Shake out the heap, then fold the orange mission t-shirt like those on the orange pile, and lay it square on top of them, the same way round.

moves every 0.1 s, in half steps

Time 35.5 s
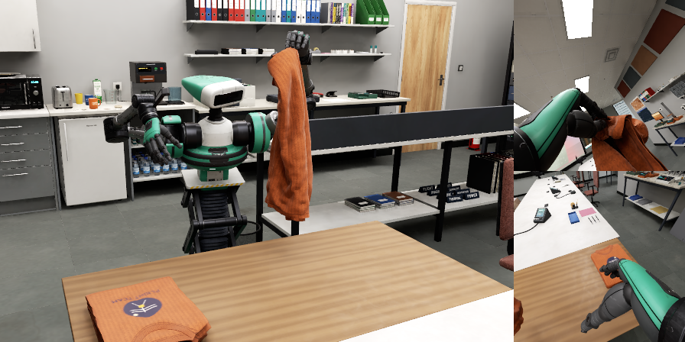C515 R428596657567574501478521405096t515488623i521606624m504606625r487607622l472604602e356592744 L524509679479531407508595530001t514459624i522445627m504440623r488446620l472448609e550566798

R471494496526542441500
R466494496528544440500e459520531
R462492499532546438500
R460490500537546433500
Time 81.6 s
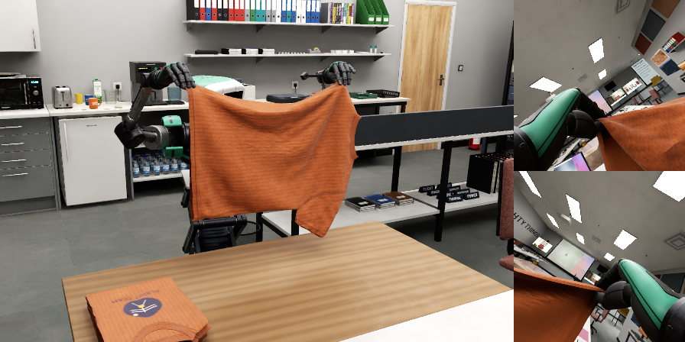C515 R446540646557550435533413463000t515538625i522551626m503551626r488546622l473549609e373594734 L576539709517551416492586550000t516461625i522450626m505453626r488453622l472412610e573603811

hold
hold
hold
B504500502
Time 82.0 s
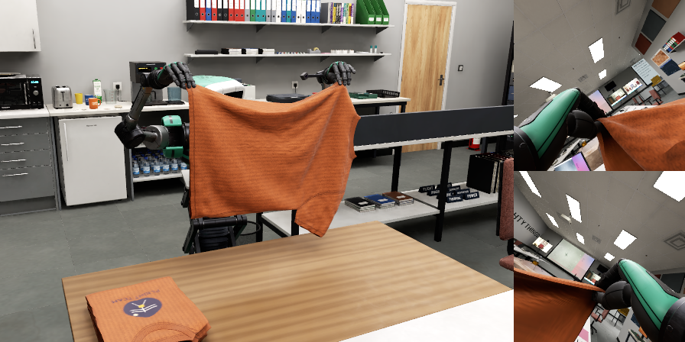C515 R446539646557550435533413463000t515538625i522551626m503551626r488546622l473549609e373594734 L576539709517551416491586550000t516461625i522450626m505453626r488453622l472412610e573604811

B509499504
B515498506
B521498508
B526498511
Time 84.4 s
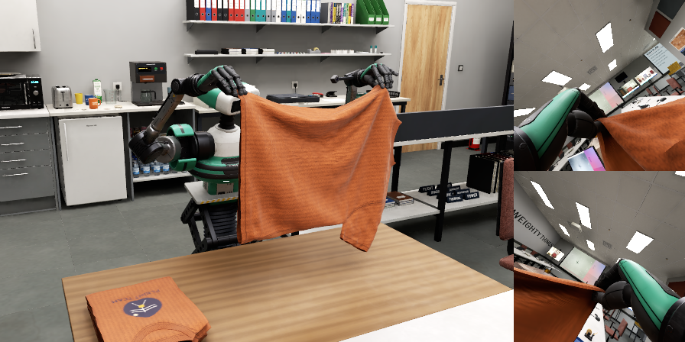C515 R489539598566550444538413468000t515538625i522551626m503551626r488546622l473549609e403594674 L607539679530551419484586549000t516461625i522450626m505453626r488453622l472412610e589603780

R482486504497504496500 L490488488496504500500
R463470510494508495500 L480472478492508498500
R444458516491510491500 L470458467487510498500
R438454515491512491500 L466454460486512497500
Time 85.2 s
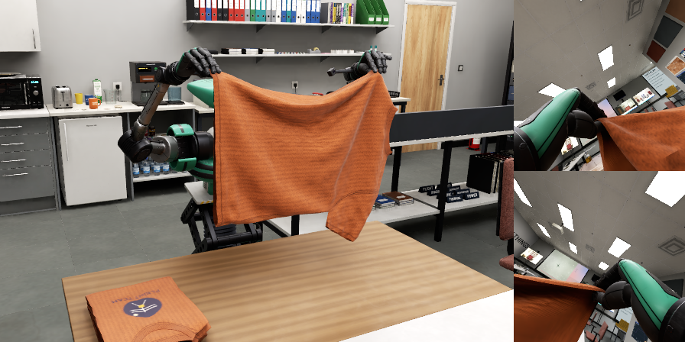C515 R469524602562536430524407473000t515538625i522551626m503551626r488546622l473549609e392593677 L597524665519537409493593536000t516461625i522450626m505453626r488453622l472412610e584599766

R481434488496504495500 L496436464
R508406466 L511408456496502500500
R518424469 L516424465
R504504500e492498503 L503504499
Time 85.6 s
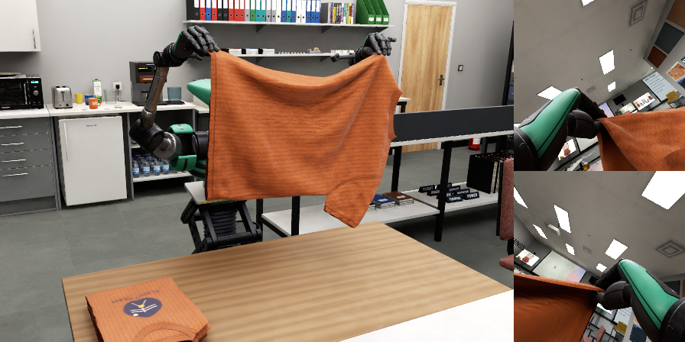C515 R470510596562535430523406473000t515538625i522551626m503551626r488546622l473549609e403583677 L598510658517534408493594534000t516461625i522450626m505453626r488453622l472412610e576587755

R485578528498502499500 L490576533
R475612544 L479610550e564600578
R485576533 L483574534
R503492499 L501492498
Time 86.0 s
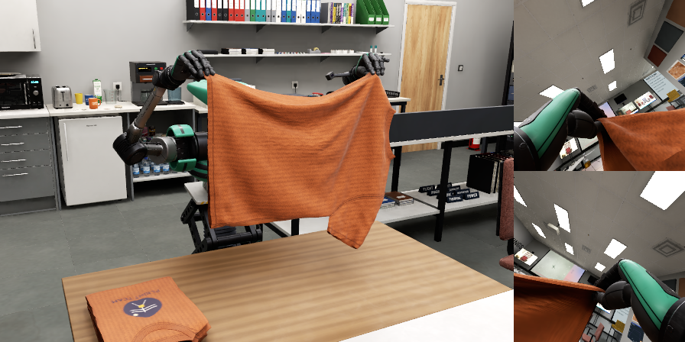C515 R466526603561534428522406475000t515538625i522551626m503551626r488546622l473549609e387596678 L595526665518534408494594533000t516461625i522450626m505453626r488453622l472412610e585602766

R517414471 L515416467
R523386456 L519388454
R513434475 L509434473
R497518510e477514502 L494516512
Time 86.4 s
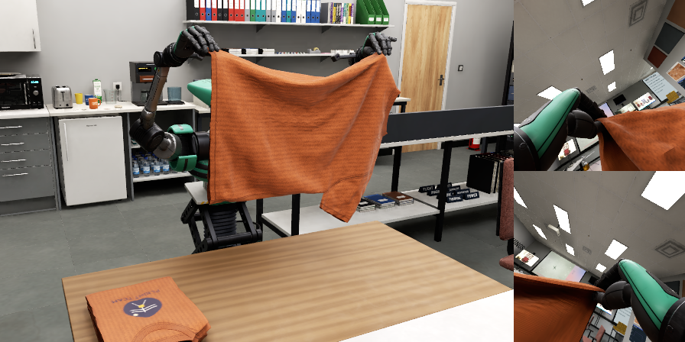C515 R469511597562535429523406474000t515538625i522551626m503551626r488546622l473549609e403583677 L598511658517534408493594534000t516461625i522450626m505453626r488453622l472412610e576586755

R480588535500502500500 L486588540
R479612545 L480612548
R491562527 L487560525
R507474490 L505474489
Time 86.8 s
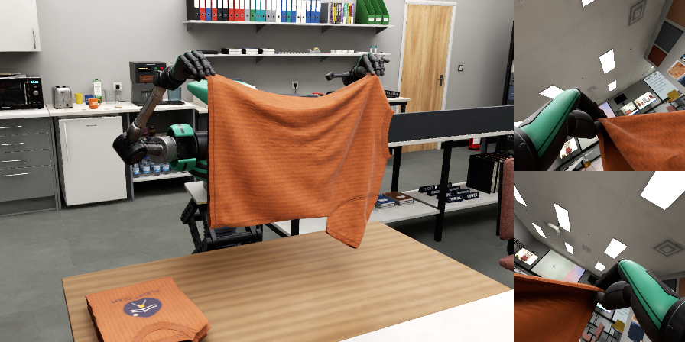C515 R466525603561534428522406474000t515538625i522551626m503551626r488546622l473549609e387596678 L595526665518534407494594533000t516461625i522450626m505453626r488453622l472412610e585602766

R518404464 L517404464
R522388457 L518390455
R509448482 L507448481
R490532520e459528501 L492530520e526530529
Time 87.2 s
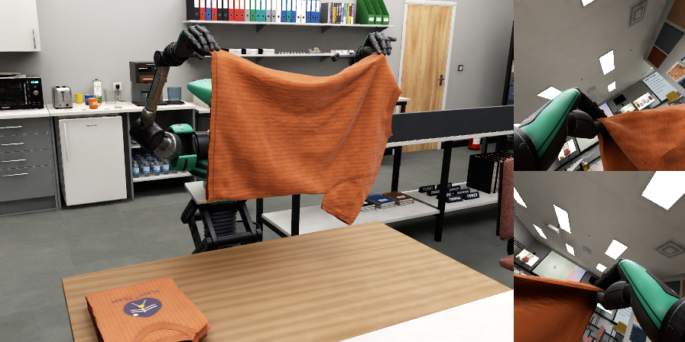C515 R469511597561535429523406473000t515538625i522551626m503551626r488546622l473549609e403582677 L598511659517534408493594534000t516461625i522450626m505453626r488453622l472412610e576586755

R476590537e404576503 L484586544
R485568533 L484568532
hold
L499504502
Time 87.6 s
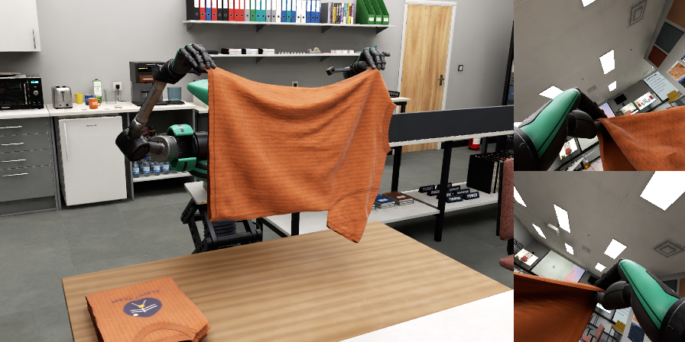C515 R467522602561534429522406474000t515538625i522551626m503551626r488546622l473549609e390593678 L595522664518534408494594533000t516461625i522450626m505453626r488453622l472412610e583598764

hold
hold
R499500502
hold
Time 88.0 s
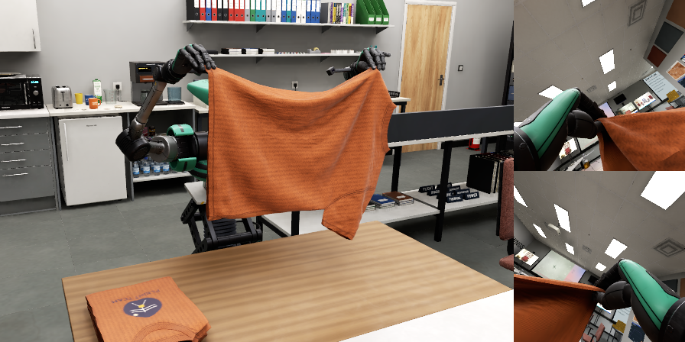C515 R467522602561534429522406474000t515538625i522551626m503551626r488546622l473549609e390592678 L595522664517534408494594533000t516461625i522450626m505453626r488453622l472412610e583598764

hold
hold
hold
L499498502
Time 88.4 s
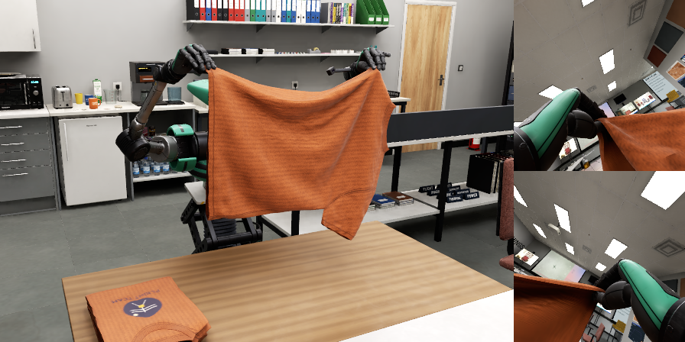C515 R467522602561535429523406474000t515538625i522551626m503551626r488546622l473549609e390593678 L596522664517534408494594533000t516461625i522450626m505453626r488453622l472412610e583598764

L498498504
hold
hold
hold
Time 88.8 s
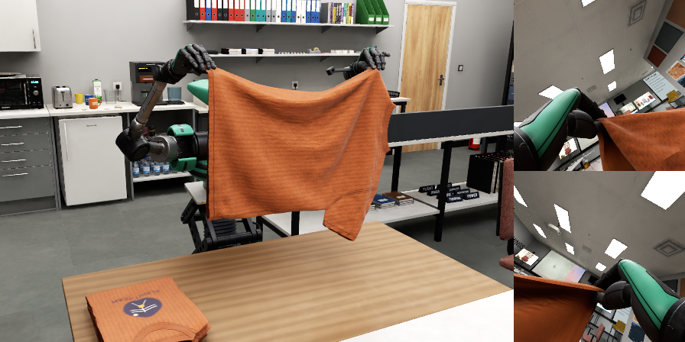C515 R467522602561535429522406474000t515538625i522551626m503551626r488546622l473549609e390593678 L595522664517534408494594533000t516461625i522450626m505453626r488453622l472412610e584598764

hold
hold
hold
hold
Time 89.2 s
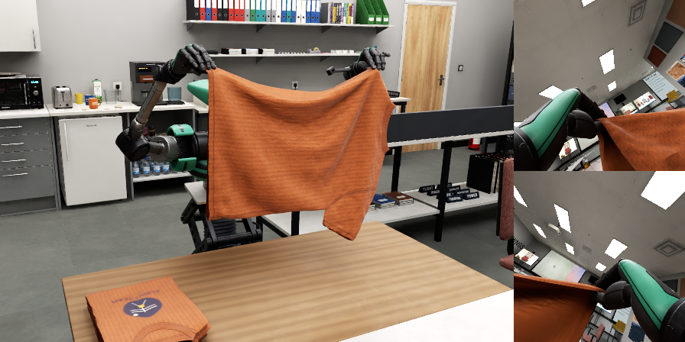C515 R467522602561535429522406474000t515538625i522551626m503551626r488546622l473549609e390593678 L595522664517534408494594533000t516461625i522450626m505453626r488453622l472412610e584598764

hold
hold
hold
hold
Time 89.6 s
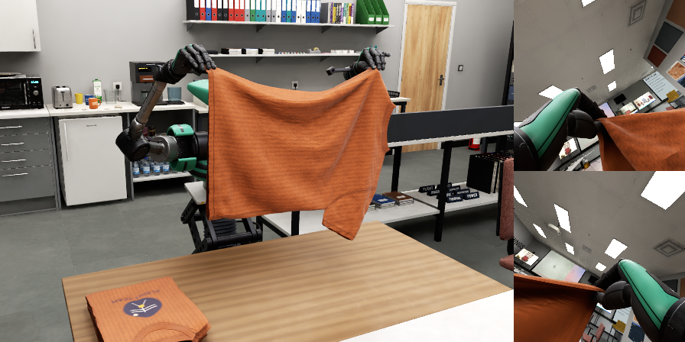C515 R467522602561535429522406474000t515538625i522551626m503551626r488546622l473549609e390593678 L595522664517534408494594533000t516461625i522450626m505453626r488453622l472412610e584598764

hold
hold
hold
hold
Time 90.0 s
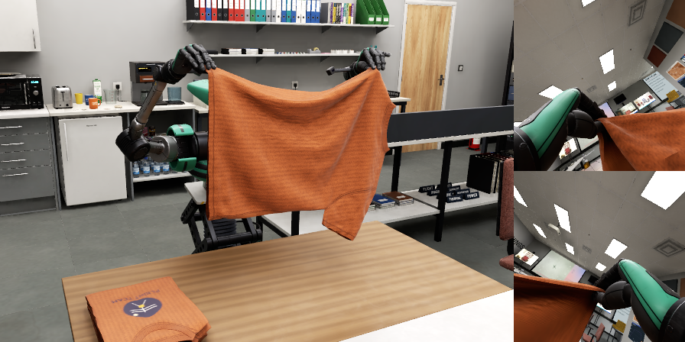C515 R467522602561535429523406474000t515538625i522551626m503551626r488546622l473549609e390593678 L595522664517534408494594533000t516461625i522450626m505453626r488453622l472412610e584598764

hold
hold
hold
hold
